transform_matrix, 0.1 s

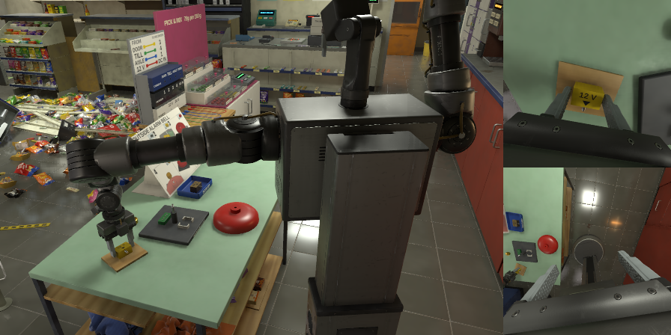R 450 -78 1393, 0 0 -100, 0 -100 0, 110. L 207 685 816, 0 -1 -100, 72 -69 0, 58. Base. Camera -776 280 1623, 88 -4 -47, -5 -100 -2
right matrix: 1.000 0.000 0.000 0.450 0.000 -1.000 0.000 -0.078 0.000 0.000 -1.000 1.393; gripper: 0.110
left matrix: 0.694 0.720 -0.001 0.207 0.720 -0.694 -0.007 0.685 -0.005 0.004 -1.000 0.816; gripper: 0.058
base: 0.000 0.000 0.000

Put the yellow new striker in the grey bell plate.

right matrix: 1.000 0.001 0.000 0.450 0.001 -1.000 0.000 -0.078 0.000 0.000 -1.000 1.393
left matrix: 0.694 0.720 0.000 0.207 0.720 -0.694 -0.007 0.685 -0.005 0.004 -1.000 0.815; gripper: 0.038
